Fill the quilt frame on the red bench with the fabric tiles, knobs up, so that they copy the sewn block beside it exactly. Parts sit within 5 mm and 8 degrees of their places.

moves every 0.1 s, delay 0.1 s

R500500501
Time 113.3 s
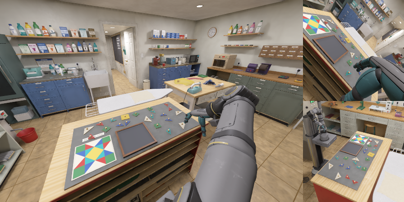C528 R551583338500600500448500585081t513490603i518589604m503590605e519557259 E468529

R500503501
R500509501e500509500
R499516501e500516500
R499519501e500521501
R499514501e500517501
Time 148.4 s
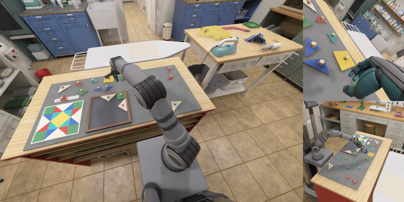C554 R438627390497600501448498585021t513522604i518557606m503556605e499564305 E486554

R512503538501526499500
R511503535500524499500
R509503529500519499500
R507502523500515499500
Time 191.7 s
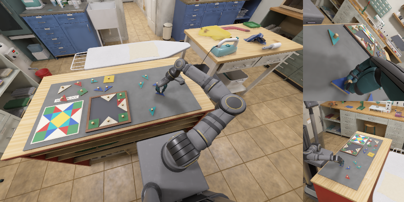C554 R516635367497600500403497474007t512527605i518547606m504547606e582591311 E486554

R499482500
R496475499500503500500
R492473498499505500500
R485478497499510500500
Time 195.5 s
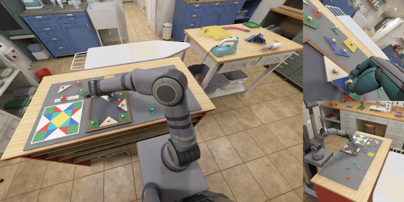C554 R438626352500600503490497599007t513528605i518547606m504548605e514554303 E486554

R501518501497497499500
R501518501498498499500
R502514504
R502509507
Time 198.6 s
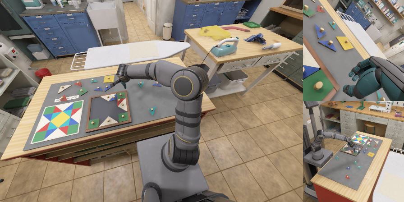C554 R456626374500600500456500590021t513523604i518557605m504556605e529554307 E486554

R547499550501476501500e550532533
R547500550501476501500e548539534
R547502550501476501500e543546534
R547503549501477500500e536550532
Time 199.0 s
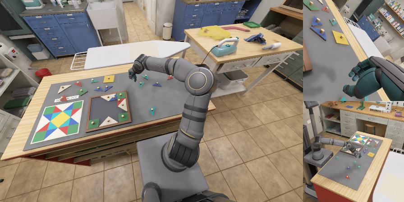C554 R470626390499600500434499575021t513523604i518557605m504556605e543562316 E486554

R545504546501478500500
R541504542501480500500
R534505534501483501500
R526504526501487501500
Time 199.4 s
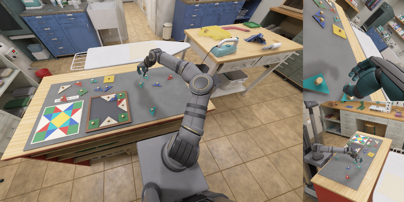C554 R483627404498600501419498558021t513523604i518557605m504556605e552578326 E486554

R516503516501491500500
hold
hold
R501500501500500500500
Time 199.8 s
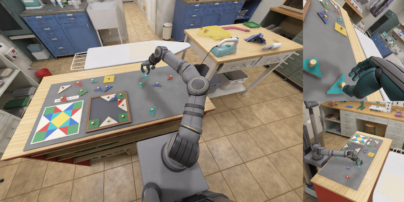C554 R488628409498600501413497550021t513523604i518557605m504556605e552585330 E486554

hold
hold
R500506501
R499513501
R499518501
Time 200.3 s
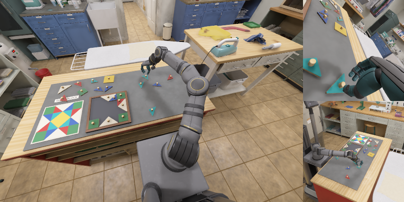C554 R488629410498600501413497550021t513523604i518557605m504556605e552585330 E486554

R499519500t500502500i500498500m500498500
R499515500i500499500m500499500
R500511500
Rt499500500
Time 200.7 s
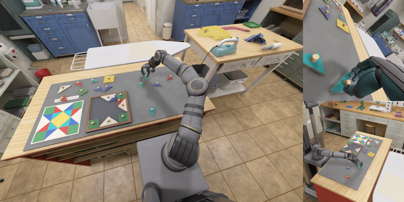C554 R488635410498600501413497550018t513524604i518556605m504555605e552587331 E486554

Rt500501500i500499500m500499500
Rt499500500
Rt500501500
Rt500501500
Rt500504500i500496500m500495500
Rt500504500
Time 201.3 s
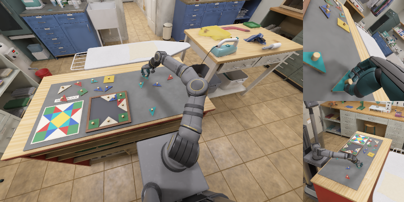C554 R488636410498600501413497550016t513525604i518554605m504554605e552588331 E486554

Rt500504500i500496500m500495500
Rt500504500i500496500m500495500
Rt500502500i500495500m500495500
Rt500501500i500499500m500499500
R500499500t500502499m500500499
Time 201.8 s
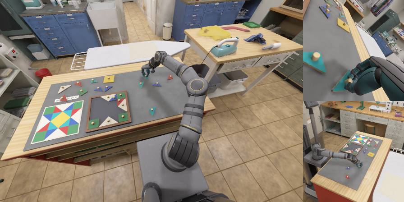C554 R488636410498600501413497550007t513529605i518550606m504547606e552588331 E486554

R500491500
R499482499
R496474494
R491472488500499500500
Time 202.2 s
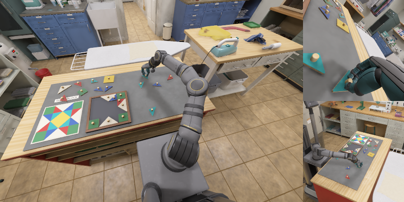C554 R488634410498600501413497550008t513529604i518551606m504548605e552587331 E486554

R483477478500498500500e503485491
R476485468
R468491458500497500500
R462494450500496500500
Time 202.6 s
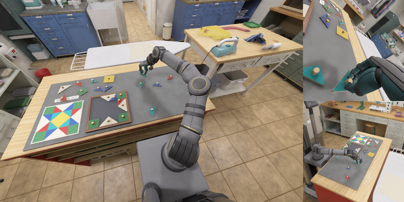C554 R484626404498600501413497549008t513529604i518551606m504548605e552582328 E486554

R458496445500496500500
R456498443499496500500
R456499443499496500500e493477487
R456500443499496500500e490479488
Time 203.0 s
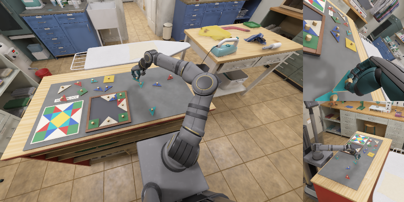C554 R472625388498600502411497546008t513529604i518551606m504548605e553574323 E486554

R456500443500496500500
R456501443500496500500
R456502443500496500500
R456503443499495501500
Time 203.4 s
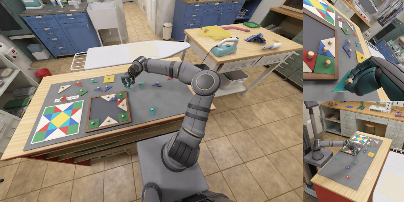C554 R458625370498600502409498542008t513529604i518551606m504548605e549567319 E486554

R459503446
R463503451499496501500
R470502459
R477502469500497500500
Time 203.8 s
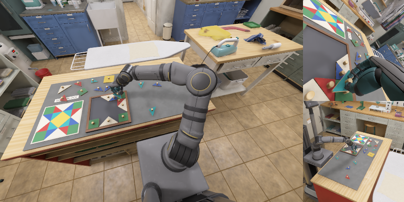C554 R445626353498600501408498538008t513529604i518551606m504548605e541561315 E486554

R486501481
R492500490
hold
hold
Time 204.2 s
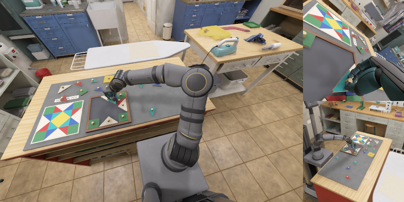C554 R439626345498600501407498536008t513529604i518551606m504548605e537558313 E486554

hold
hold
R503506501499503502500
R504513502498504503500
R504517502498504503500e501501501
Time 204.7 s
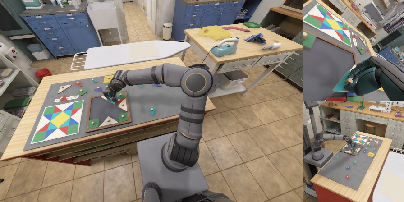C554 R439626345497600501407497536008t513529604i518551606m504548605e537558313 E486554

R503517502e500503503
R503514502e500503504
R504510504
R504506504
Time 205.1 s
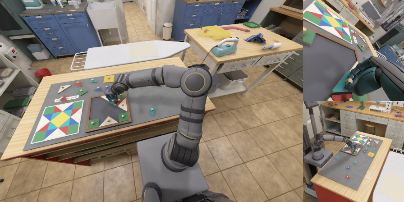C554 R440632345495600499408496539008t513529604i518551606m504548605e537558313 E486554

R504503504t500501500
hold
Rt500499500i500501500m500501500
Rt500499500i500502500m500502500
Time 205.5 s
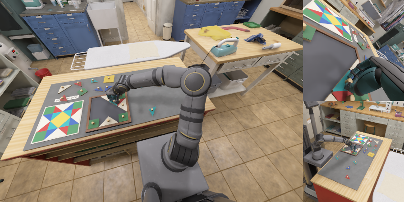C554 R441633346495600499408496539008t513529604i518551606m504548605e537559314 E486554

Rt500498500i500503500m500503500
Rt500497500i500503500m500503500
Rt500495500i500504500m500506500
hold
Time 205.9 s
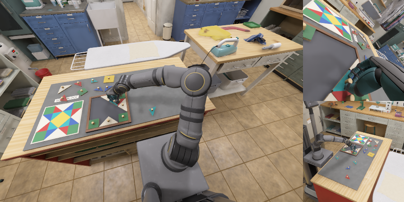C554 R441633346495600499408496539013t513527605i518553606m504551605e537559314 E486554

Rm500504500
hold
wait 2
R500494501
R500487501500501500500
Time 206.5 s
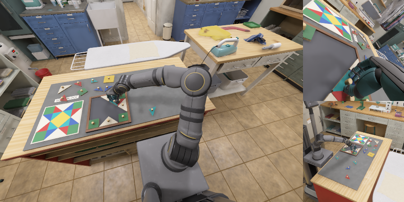C554 R441633346495600499408496539021t512523604i518556606m504556605e537559314 E486554

R505483504500502500500
R512483508500504500500
R523487515500507500500
R534491522500510500500
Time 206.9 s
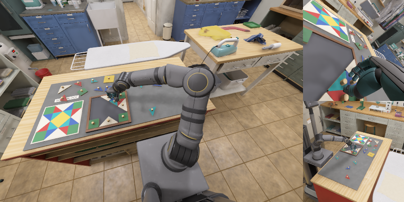C554 R443629348495600499409496542021t512523604i518556606m504556605e539558313 E486554

R546495529500514500500
R554496534500516500500
R559497537500518499500e526496483
R561497538500518499500
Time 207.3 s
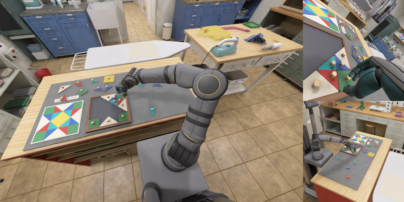C554 R456627357495600500416495554021t512523604i518556606m504556605e545556308 E486554

R562497538500519499500
R562498539500519499500
R562498538500519499500
R561499539500519499500
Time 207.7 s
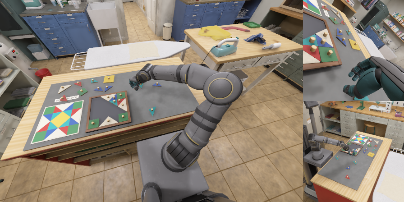C554 R475626369496600501429496570021t512523604i518556606m504556605e553556303 E486554

R561499539500518499500
R562500539500518499500
R562501538500518499500e510505499
R562501539500519499500e509506501
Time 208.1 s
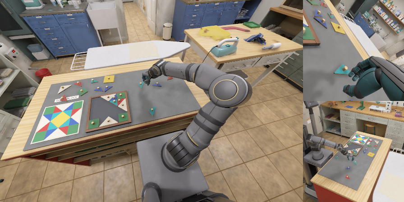C554 R494626381497600502444497583021t512523604i518556606m504556605e557556301 E486554

R562502539500519499500e508507504
R561502539500519499500e506507507
R561503538500519499500e506508509
R561503538500519499500
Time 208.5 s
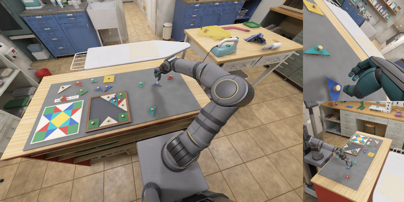C554 R513626394497600502462497592021t512523604i518556606m504556605e560558302 E486554

R558503536500518499500
R553503533500516499500
R544503527500513499500
R533502521501510499500
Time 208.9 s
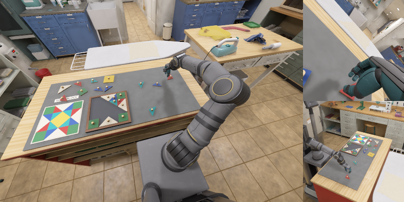C554 R530628405499600502480498598021t512523604i518556606m504556605e561561306 E486554

R521501513
hold
hold
hold
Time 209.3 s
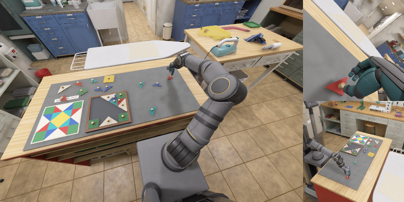C554 R537628409499600503486497599021t512523604i518556606m504556605e562564308 E486554

hold
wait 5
R499506500
R499513500
R499518500
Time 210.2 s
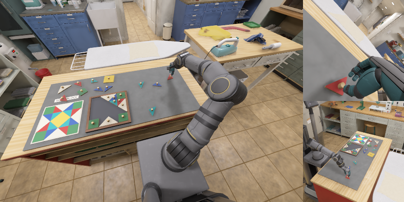C554 R537629409500600503486497599021t512523604i518556606m504556605e562563308 E486554

R499519500t500501500i500498500
R500516500t500503500m500499500
R500511500t500502500m500498500
Rt500501500
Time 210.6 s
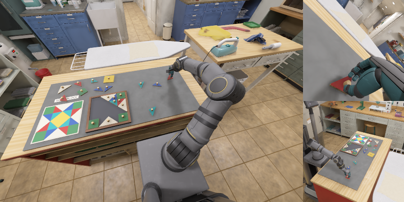C554 R537634409500600503486497599018t513524604i518555606m504556605e561564309 E486554

hold
hold
Rt500503500i500496500m500497500
Rt500505500i500494500m500495500
Ri500494500m500495500
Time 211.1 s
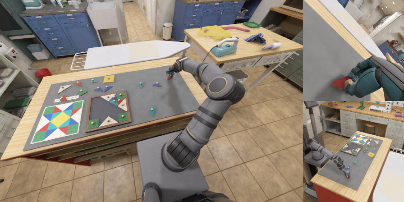C554 R537635409500600503486497599016t513525605i518554606m504554605e561565310 E486554

Rt500505500i500493500m500495500
Rt500500499i500497500m500495500
Rt500501500i499497499m500499500
R500499500t500503499i499497498m500500499
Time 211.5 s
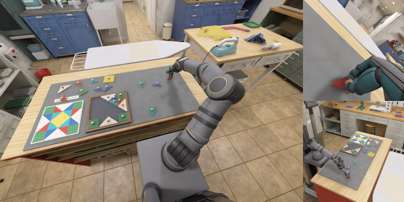C554 R537635409500600503486497599007t513528605i518548606m504548606e561565310 E486554

R500491500
R499482499e502498496
R495474496500498500500i500498500
R490472490500496500500
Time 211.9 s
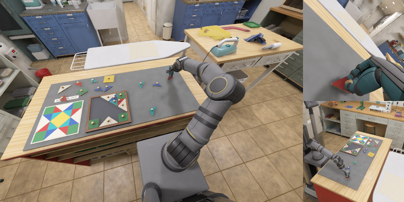C554 R537633409500600503486497599008t512528605i518548605m504549605e561564309 E486554

R480477481500491500500
R471485472499487500500
R461492463499483500500
R454495457499480500500
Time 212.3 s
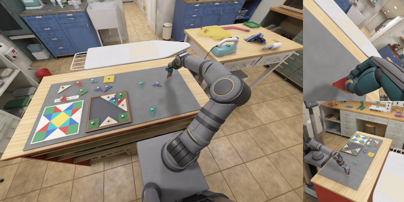C554 R532626404499600503479497598008t512528605i518548606m503549605e562561305 E486554

R450497453500478500500e505491477
R448498451500477500500e508494479
R448499450500476500500
R448499450499476500500
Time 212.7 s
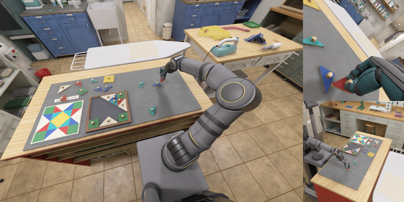C554 R518625390499600503458497591008t512528605i518548606m503549605e563558298 E486554

R448499450499476500500
R448499450499476500500
R448500450500476500500
R447500449500476501500
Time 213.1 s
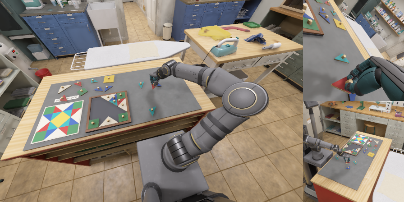C554 R502624374499600502437498577008t512528605i518548606m503549605e565557294 E486554

R447501450499476501500
R448500450499476501500
R448501450499476500500
R448501450500476500500
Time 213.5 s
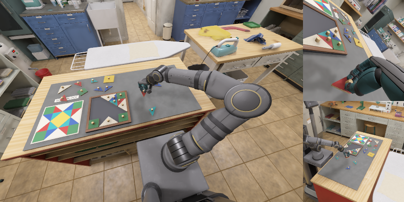C554 R485625359498600502419498559008t512528605i518548606m503549605e566558295 E486554

R448501450500477500500
R448502450499477501500
R448502450499477501500
R448502451499476501500
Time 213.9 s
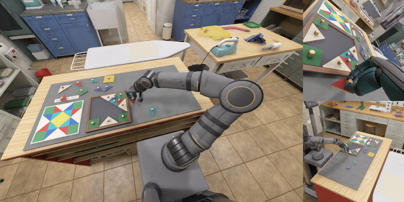C554 R469625343498600501407498536008t512528605i518548606m503549605e562558299 E486554

R451502453500478500500
R455502457500480500500
R463501464500483500500
R472501473499487501500
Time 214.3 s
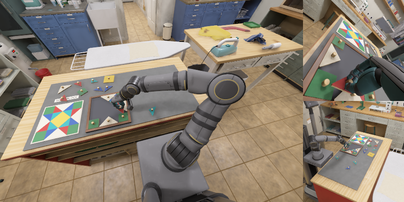C554 R454626327498600501401498513008t512528605i518548606m503549605e554558306 E486554

R483500483499492501500
hold
hold
hold
